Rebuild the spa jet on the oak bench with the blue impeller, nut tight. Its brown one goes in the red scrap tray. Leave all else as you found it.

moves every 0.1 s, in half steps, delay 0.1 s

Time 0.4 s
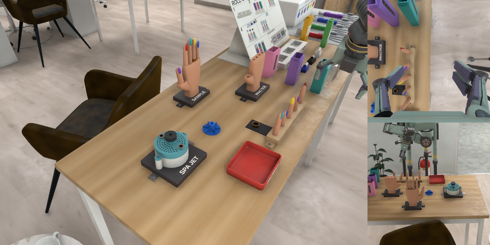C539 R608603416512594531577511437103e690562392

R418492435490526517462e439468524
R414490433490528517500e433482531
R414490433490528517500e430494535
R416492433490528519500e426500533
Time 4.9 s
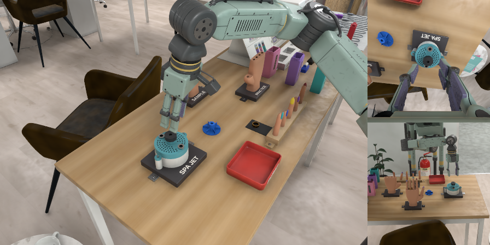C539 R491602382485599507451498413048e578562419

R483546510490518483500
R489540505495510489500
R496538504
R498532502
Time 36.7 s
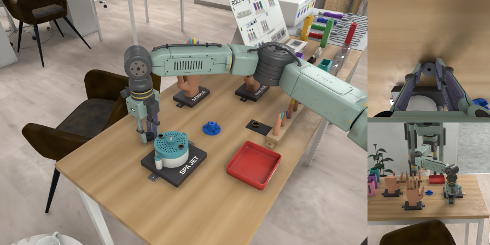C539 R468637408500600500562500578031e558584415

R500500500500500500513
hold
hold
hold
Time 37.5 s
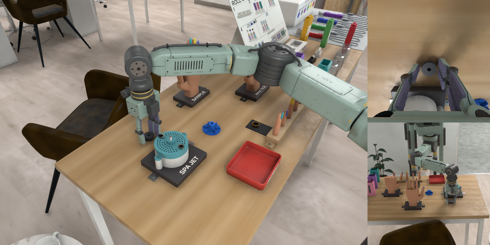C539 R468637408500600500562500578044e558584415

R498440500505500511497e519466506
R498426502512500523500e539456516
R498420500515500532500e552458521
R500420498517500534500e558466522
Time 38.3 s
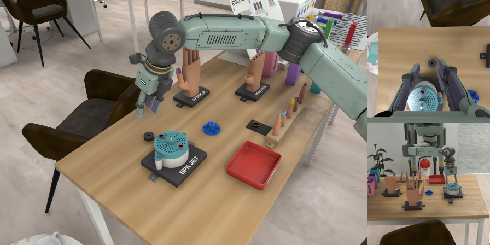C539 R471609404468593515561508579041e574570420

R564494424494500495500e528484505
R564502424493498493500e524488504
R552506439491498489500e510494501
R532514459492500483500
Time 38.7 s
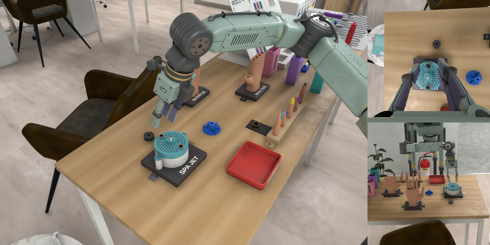C539 R484608389470595512561509579041e581567422

R514522479490500477500
R507524489487500469500
R502526496487500467500
R498530498489500471500
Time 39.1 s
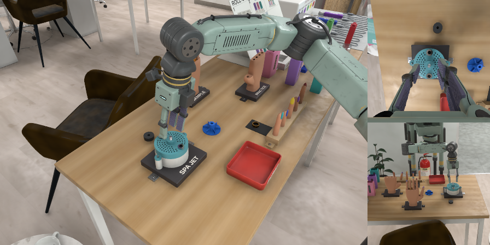C539 R487612384488599505562504578041e576568421

R498534500492500481500
R498532502497500492500e490512499
R500524502
R500510500500500500500
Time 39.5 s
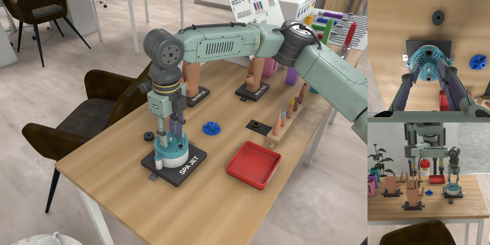C539 R487619385500600500562500578041e569571419

hold
R500500500
hold
R500500500500500500460
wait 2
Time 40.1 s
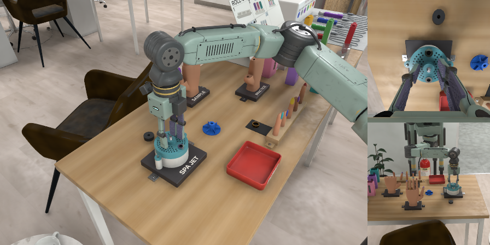C539 R487620384500600500562500578041e569572419

hold
hold
hold
hold
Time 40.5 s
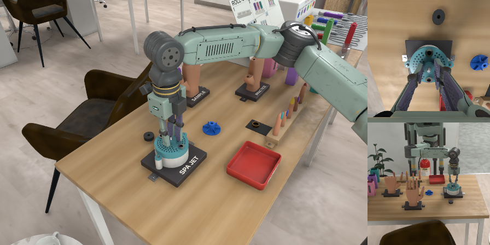C539 R487620384500600500562500578024e569572419

hold
R500490500
R500470500
R500448498
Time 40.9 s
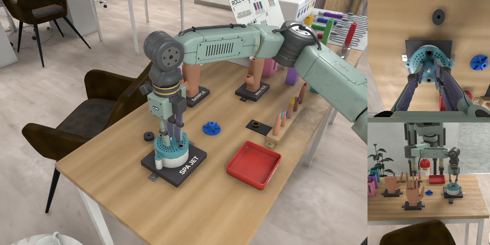C539 R487619385500600500562500578024e569572419

R502430496e497464488
R510436477e501462488
R526462442e503470490
R539486415e501484494
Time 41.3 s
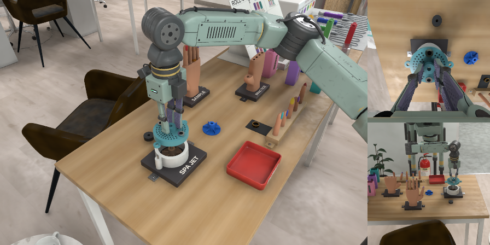C539 R488606383500600500563500578024e569565417

R543498408e497488494
R544504404e493488491
R544508406e487488489
R539528415e485500492
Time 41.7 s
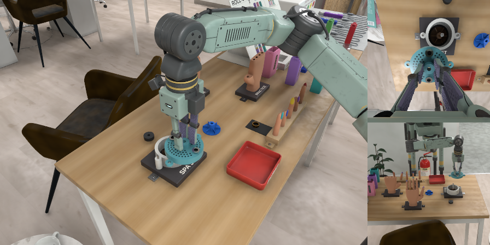C539 R497605363500600501562500578024e569562415

R529558433e482514496
R518582460e487528505
R508594483e489540509
R502586496e493542511
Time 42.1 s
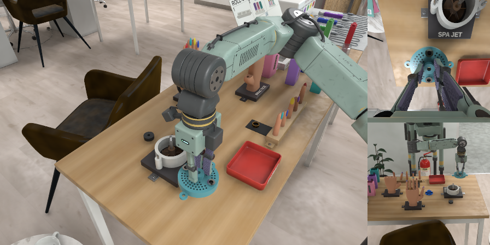C539 R504616349500600500562500578024e565564414

R500568500e495532508
R500544500
R500530500
R500518500
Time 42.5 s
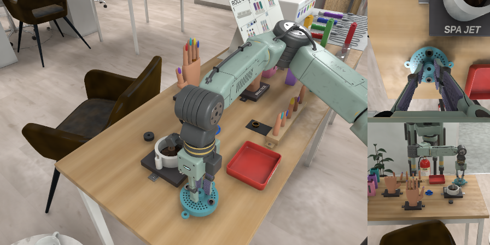C539 R504631348500600500562500578024e564571416

hold
hold
R500500500500500500512
hold
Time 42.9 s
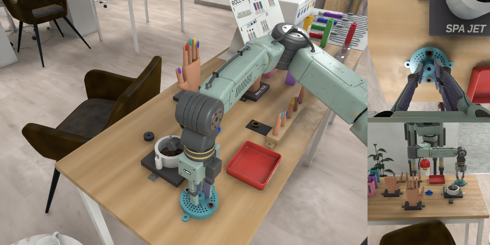C539 R504633348500600500562500578024e564572416

hold
hold
R500496500
R500478500500500502500
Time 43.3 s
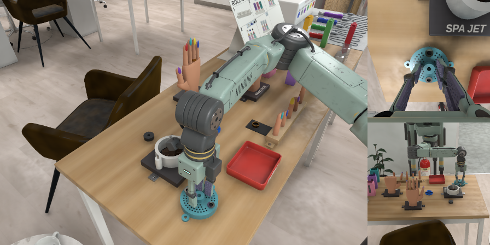C539 R504633348500600500562500578036e564572416

R500456500501500506492
R498438502502500518500e528462503
R496428502503500528500
R495430506503500534500
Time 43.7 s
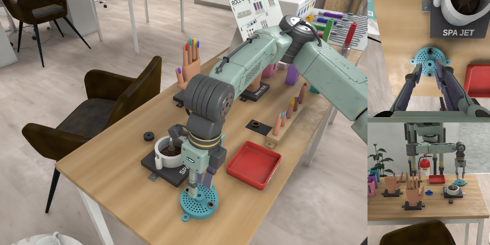C539 R504623348490600501562505578028e567568416

R493438513503500532500
R485446533506500525500
R477460548507500515500e535490510
R469478569505500509500e535498512
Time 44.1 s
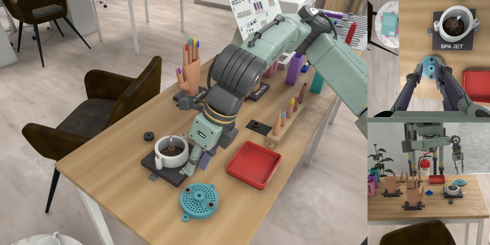C539 R501610353469595504560516579028e577563419

R463492587506502503500
R462498599508502501500
R462502595508502501500
R468506577508502501500e510508505
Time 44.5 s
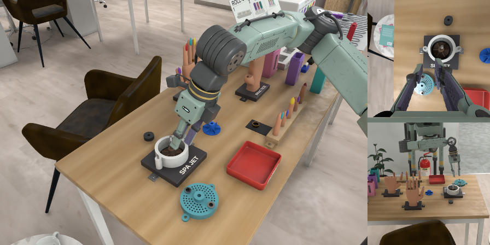C539 R493608372467594509560514579028e583565422

R474512558506500499500e504504502
R482516536499500488500e486502497
R490520519492500477500
R493524509489500471500
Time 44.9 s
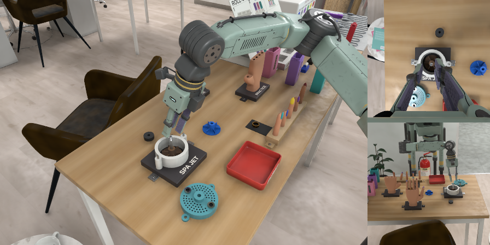C539 R488610383473596509561509579028e583566422

R495526506489500469500
R498528504489500471500
R498530502490500475500
R498534500495502485500e479510494
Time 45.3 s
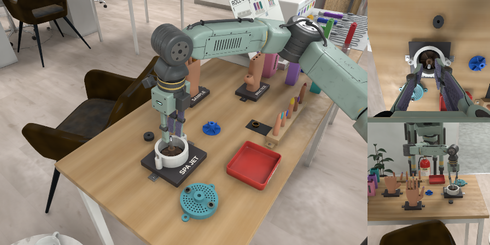C539 R487616384496600501562502578028e573569420

R500534500
R500520500
R500506500500500500500
hold
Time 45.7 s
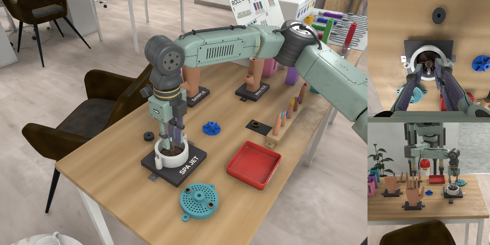C539 R487622384500600500563500578028e570572419

hold
R500510500
R500518500
R500524500
R500522500
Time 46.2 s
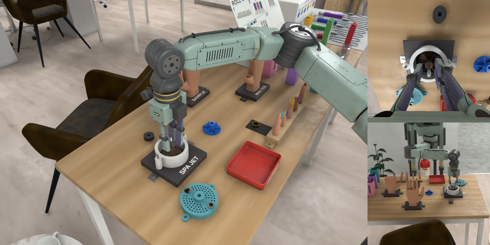C539 R487624384500600500563500578028e570573419

R500522500
R500518500
R500510500
hold
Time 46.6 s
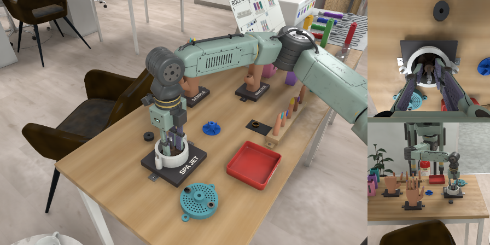C539 R487629384500600500563500578028e570575420

R500500500
R500500500500500500472
hold
hold
hold
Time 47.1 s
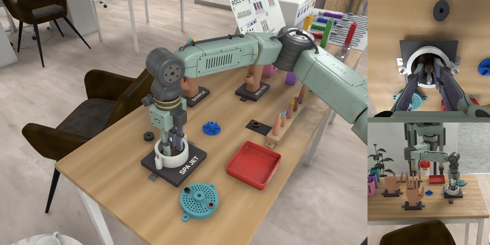C539 R487629384500600500563500578021e570576420

hold
hold
hold
hold
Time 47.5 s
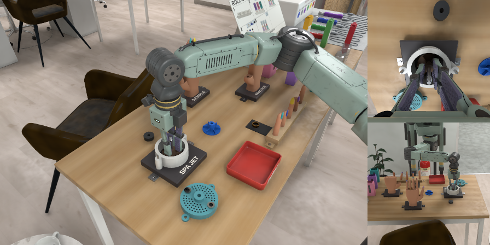C539 R487629384500600500563500578018e570576420

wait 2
R500480500e500484496
R500458500e501474494
R500440500e499470492
R500436500e499472492
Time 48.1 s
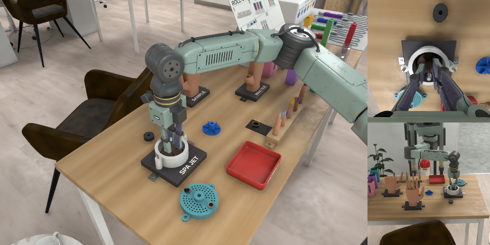C539 R487625384500600500563500578017e570573419

R500432500e499470490
R504432498e501468490
R519436496e511470495
R537440494e526468501
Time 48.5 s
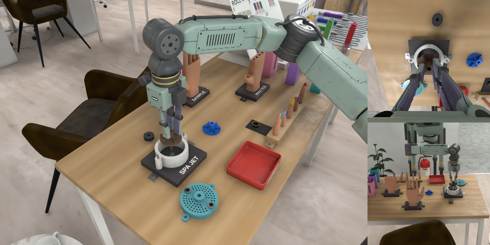C539 R487612384500600500563500578017e570567418

R569464489e553482515
R594500487e576500528
R604514484e584506529
R606512483e584506523
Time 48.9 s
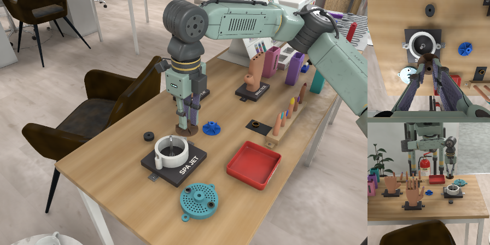C539 R501604382499600501563500578017e581563421

R606510483e585508519
R606512483e585510515
R604516484e583514510
R600526484e582522508
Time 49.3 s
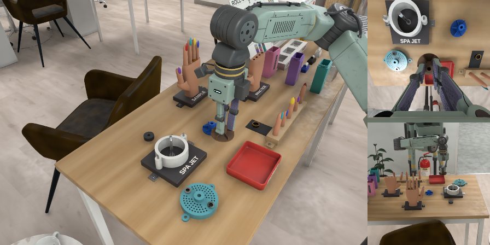C539 R524606379499600501563500578017e600564425

R582548486e569534509
R559568490e552538507
R533566493
R512546497
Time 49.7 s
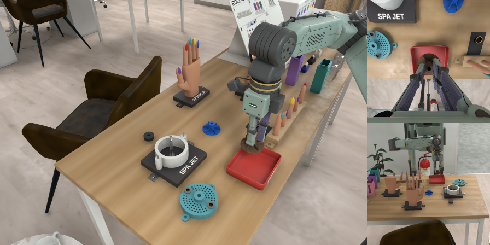C539 R542616376500600500563500578017e615571427

R504526498
hold
hold
hold
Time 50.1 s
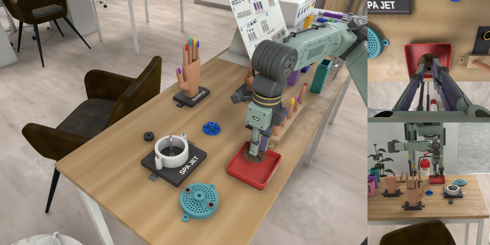C539 R544622376500600500563500578017e616575428

R500518500
R500536500
R498542500e502518504
R498540500e502514502
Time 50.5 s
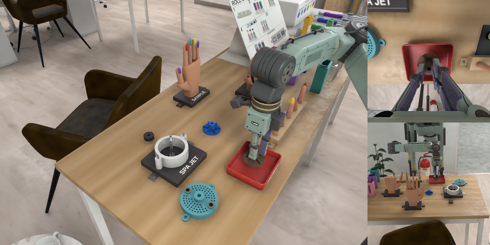C539 R544627376500600500563500578017e616577428

R500532500
R500520500
R500510500
hold
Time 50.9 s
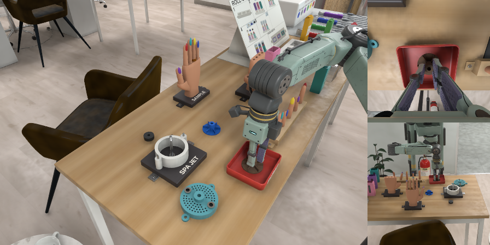C539 R543633376500600500563500578017e616580429

hold
R502502500500500500515
hold
hold
hold
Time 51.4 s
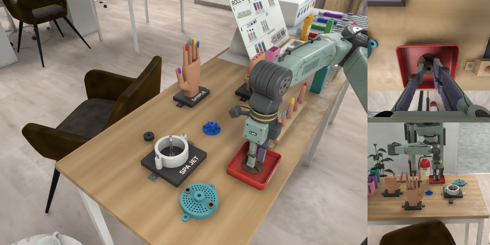C539 R544634376500600500563500578023e616580429

hold
hold
R500486500
R500462500
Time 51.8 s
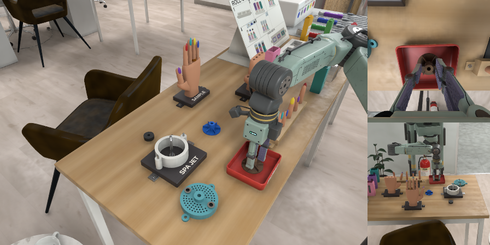C539 R544634376500600500563500578033e616580429

R498438500505500509510e511470495
R498422502512500521500e527462489
R495420508517500530500e537470488
R490426515519500532500e539478488
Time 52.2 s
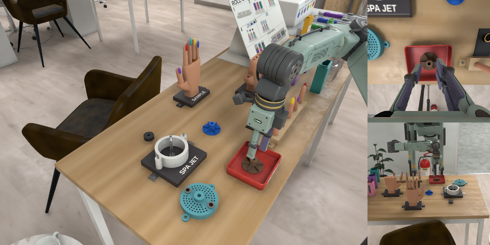C539 R543622376492600504563501578037e619574427

R478442534515500526500e533488491
R466460559511500513500
R456476582508500505500
R450492593506500501500e494510503
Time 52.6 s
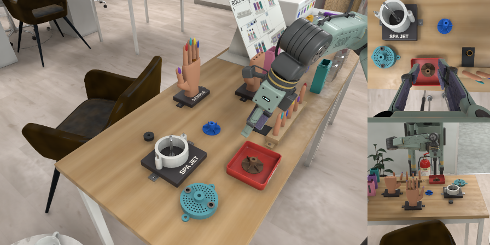C539 R539608383474595515562504578043e625571426

R448502599506500501500e490508503
R448506597508500501500e483508504
R449524591508502501500e481514506
R456552574506502501500
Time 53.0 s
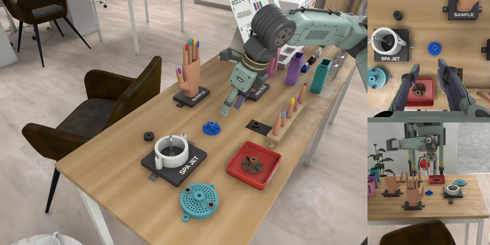C539 R527608404474595519562501578043e623574427

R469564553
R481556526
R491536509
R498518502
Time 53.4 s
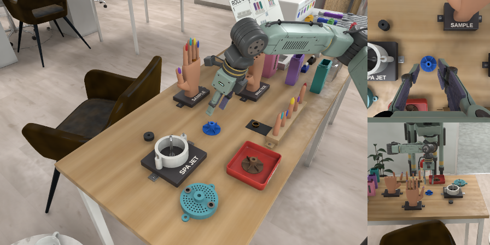C539 R520619416475594521563499578043e620580428

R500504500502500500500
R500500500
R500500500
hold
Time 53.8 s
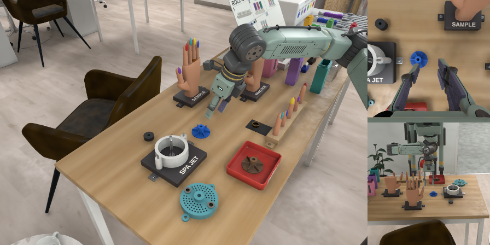C539 R520621416474594522563499578043e620581428

R500500500500500500494
R486502495496500498500
R467506489491500491500
R451510485485500486500
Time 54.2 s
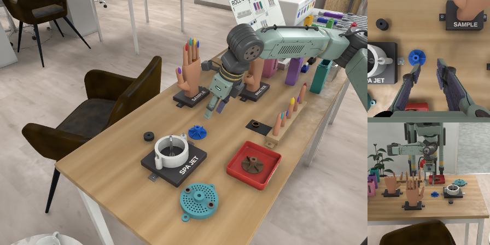C539 R518621415476595520563499578037e619581429

R442514482482500484500e413490501
R455520487482500480500
R475528493482500476500
R490534499484500480500
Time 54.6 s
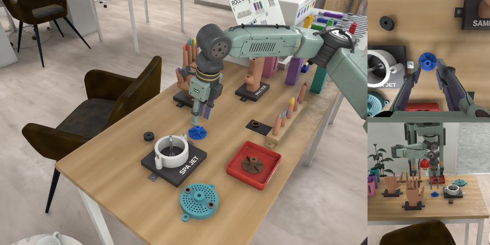C539 R508625412490599508563500578037e602580429

R496536502487500485500
R500534502493500491500
R500530500
R500518500
